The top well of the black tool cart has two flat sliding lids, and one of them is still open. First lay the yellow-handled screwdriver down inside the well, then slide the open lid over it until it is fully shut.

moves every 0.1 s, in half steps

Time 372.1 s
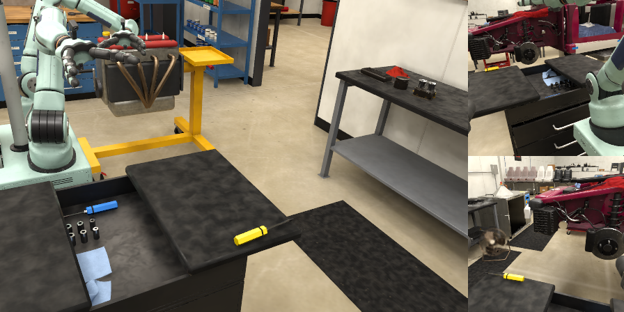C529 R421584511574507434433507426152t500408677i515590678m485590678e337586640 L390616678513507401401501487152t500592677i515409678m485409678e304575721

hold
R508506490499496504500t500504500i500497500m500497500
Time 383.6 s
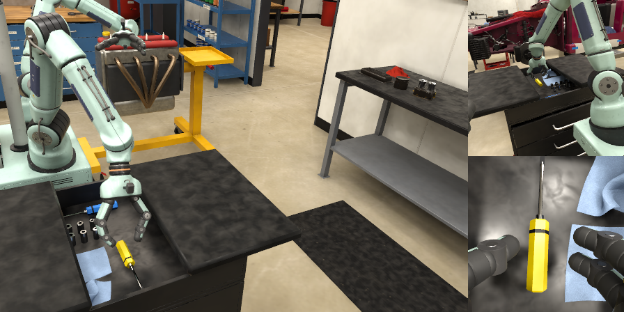C529 R437692473513586452413487452057t500459677i515539678m485538678e375572541 L390616678513507401401501487152t500592677i515409678m485409678e304575721

R503394504t500490500i500510500m500511500
R510396508t500489500i500511500m500512500
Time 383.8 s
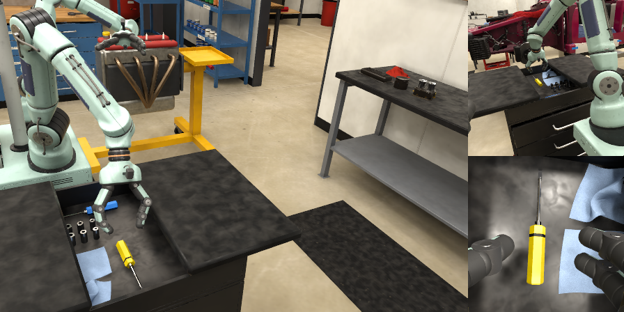C529 R438681474514586452413487452069t500453677i515545678m485544678e365570540 L390616678513507401401501487152t500592677i515409678m485409678e304575721

R530416529500500502500t500488500i500511500m500512500
R557444552499500504500t500488500i500512500m500512500
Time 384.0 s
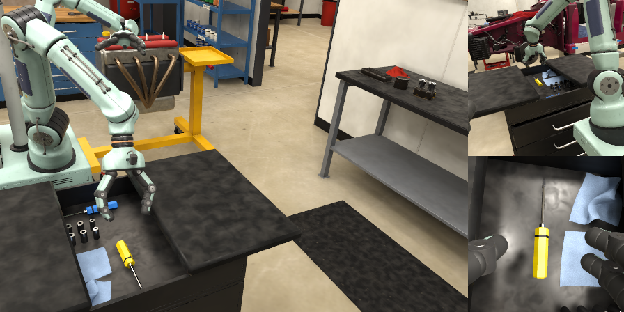C529 R442672478513587452413487452083t500446677i515552678m485552678e360569540 L390615678513507401401501487152t500592677i515409678m485409678e304575721

R574472567499500506500t500488500i500512500m500512500
R581490574499500506500t500489500i500512500m500512500
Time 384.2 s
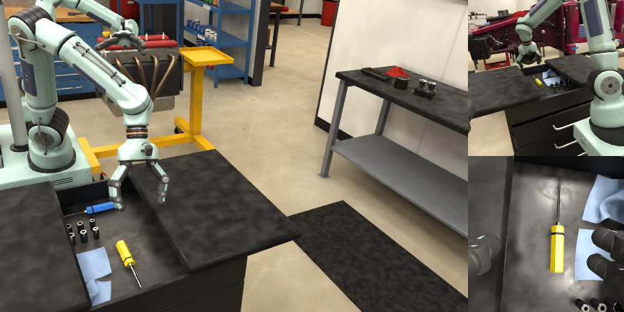C529 R450670485511587452414484452098t500439677i515559678m485559678e364569541 L391616678513507401401501487152t500592677i515409678m485409678e304575721

R580498576499500504500t500489500i500512500m500512500
R580500576499500504500t500489500i500512500m500511500
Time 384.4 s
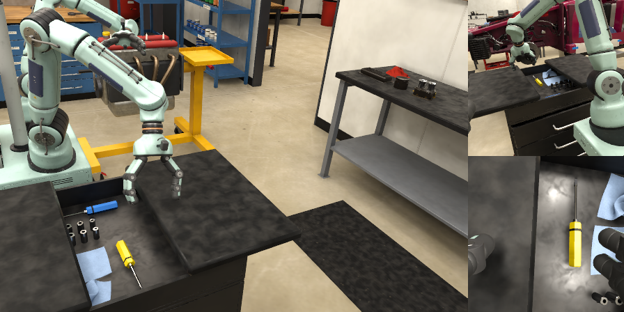C529 R458670493510587451414483452112t500432677i515566678m485566678e371570543 L390616678514507401401501487152t500592677i515409678m485409678e304575721

R580500576499500504500t500488500i500511500m500511500
R582500576499500504500t500493500
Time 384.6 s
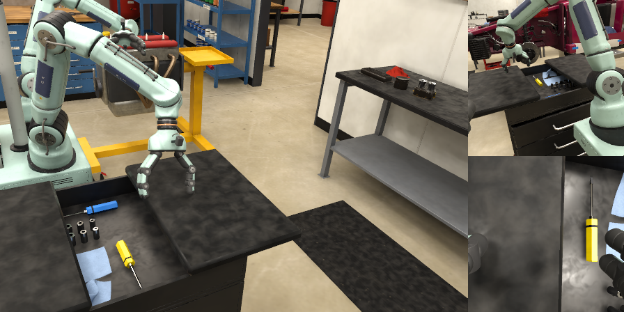C529 R467670501508587451414481452126t500425677i515573678m485573679e379572545 L390616678514507401401501487152t500592677i515409678m485409678e304575721

R579500574499500504500
R579498574
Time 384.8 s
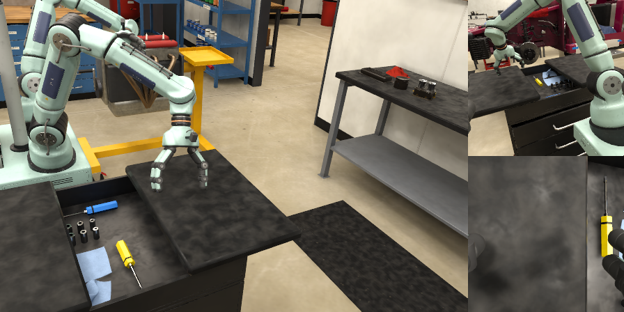C529 R476670509506587450414479453129t500424677i515575678m485575678e388574548 L390616678514507401401501486152t500592677i515409678m485409678e304575721

R580498576501500504500
R580498576501500504500
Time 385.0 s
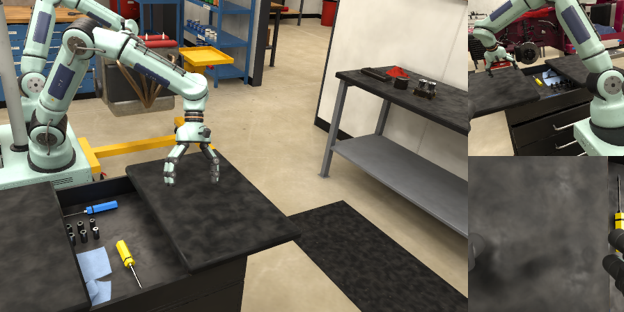C529 R482669515505587451415478453129t500424677i515575678m485575678e395577552 L390616678514507401401501486152t500592677i515409678m485409678e304575721

R580500576499498504500
R579500574
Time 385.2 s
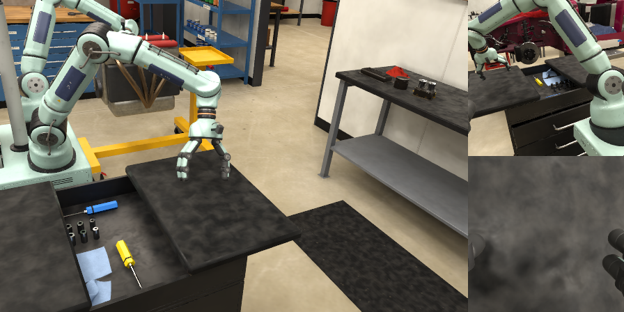C529 R493670526504587450415476452129t500423677i515575678m485575678e404581557 L390616678514507401401501486152t500592677i515409678m485409678e304575721

R580498576498498502500
R580500576499500504500
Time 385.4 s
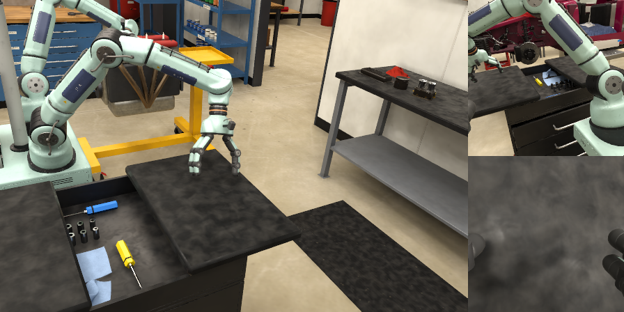C529 R501669534503587450416475452129t500423677i515575678m485575678e411585562 L390616678514507401401501486152t500592677i515409678m485409678e304575721

R578504577499500504500
R575512571
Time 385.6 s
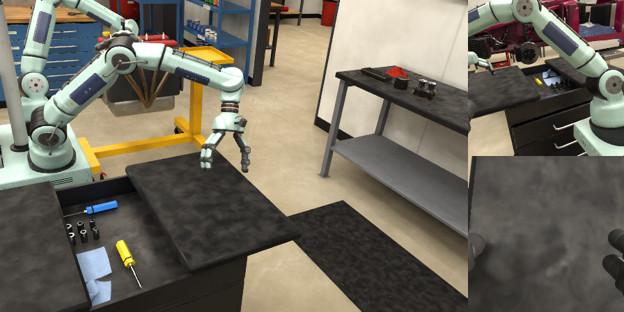C529 R510670542501586450416473453129t500423677i515575678m485575678e420592569 L391616678514507401401501486152t500592677i515409678m485409678e304575721

R557536552500498502500
R535562532
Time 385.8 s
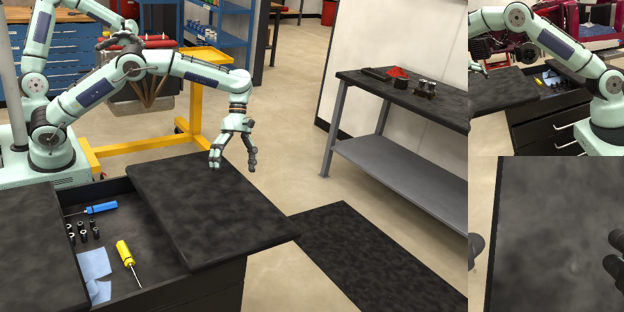C529 R514673547500587450416473452129t500423677i515575678m485575678e426599574 L390616678514507401401501486152t500592677i515409678m485409678e304575721

R514566512
R502550502
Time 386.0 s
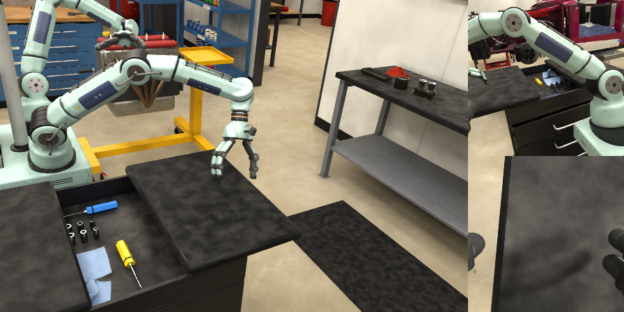C529 R516680548500586450417472452129t500423677i515575678m485575678e429602575 L391616678514507401401501486152t500592677i515409678m485409678e304575721

R498526498
R498508500500500500500
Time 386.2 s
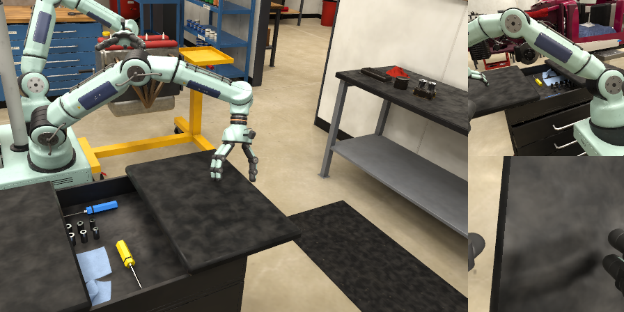C529 R516684548500587450417473452129t500423677i515575678m485575678e430603575 L390616678513507401401501487152t500592677i515409678m485409678e304575721

hold
hold
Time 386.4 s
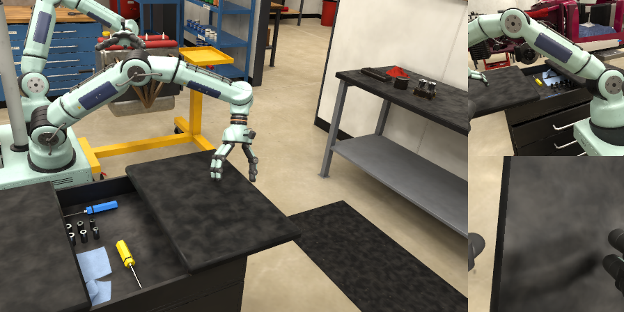C529 R516684548500586450417472452129t500423677i515575678m485575678e430603575 L391616678513507401401501487152t500592677i515409678m485409678e304575721

R486500490
R472500483
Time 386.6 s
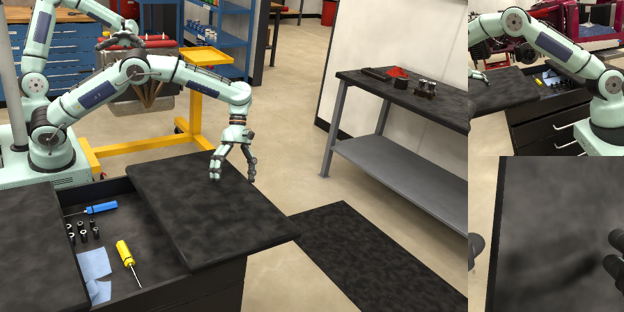C529 R514684547500586450417472452129t500423677i515575678m485575678e429602575 L391616678513507401401501487152t500592677i515409678m485409678e304575721

R461498477
R454498474
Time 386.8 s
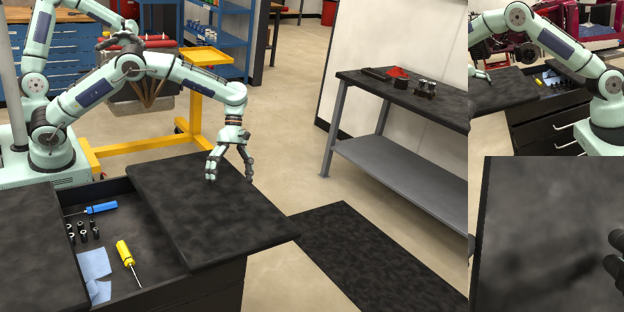C529 R511684545501586450417473452138t500414674i515575678m485575678e426598573 L391616678513507401401501487152t500592677i515409678m485409678e304575721

R438500465
R422500456t500513503
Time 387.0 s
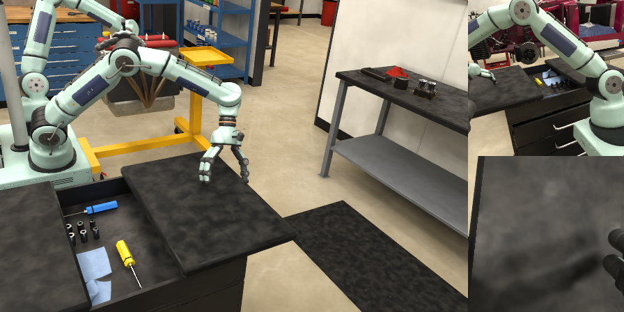C529 R505684542501586450416474452142t500411673i515575678m485575678e422594570 L391616678513507401401501487152t500592677i515409678m485409678e304575721

R413500451t500517504e442450454
R409500448t500519505
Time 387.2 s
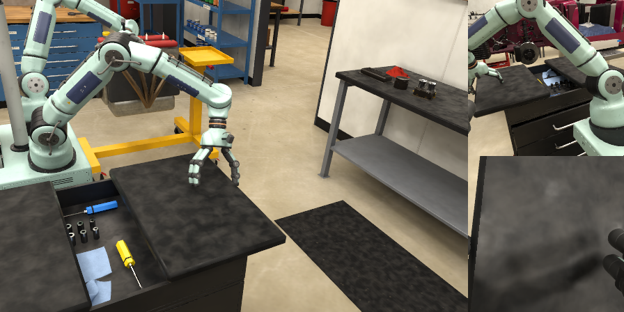C529 R496684537501586450416474452139t500414674i515575678m485575678e416588566 L391616678513507401401501487152t500592677i515409678m485409678e304575721

R408500446t500520505
R409498448t500520504
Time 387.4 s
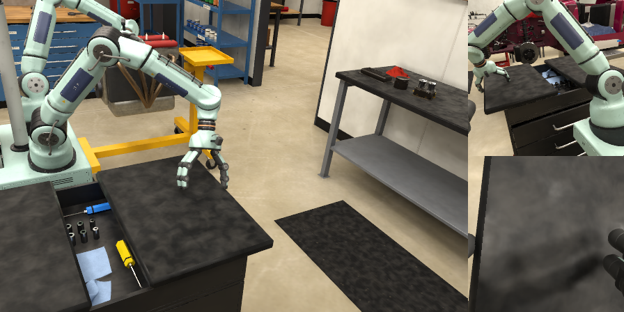C529 R490684533502587450416474452136t500417675i515575678m485575678e409584561 L391616678513507401401501487152t500592677i515409678m485409678e304575721

R411498450t500519503
R413498451t500518503
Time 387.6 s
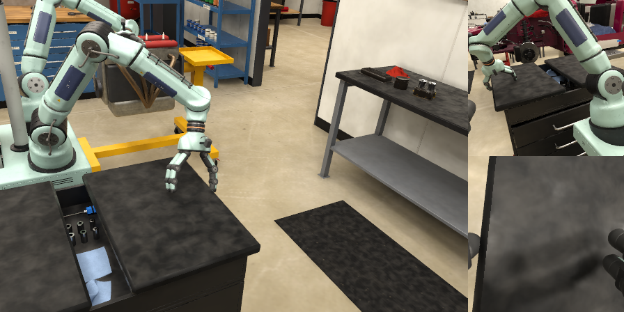C529 R479684527501587450417473452131t500422676i515575678m485575678e402580557 L391616678513507401401501487152t500592677i515409678m485409678e304575721

R420498454t500516502
R431498460
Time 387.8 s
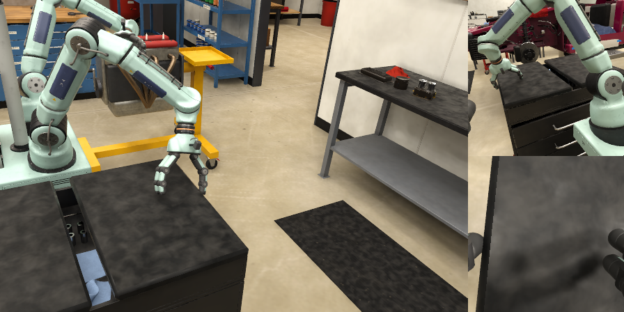C529 R471684522501587450417473452128t500425677i515575678m485575678e396577554 L391616678513507401401501487152t500592677i515409678m485409678e304575721

R447498469
R459498477
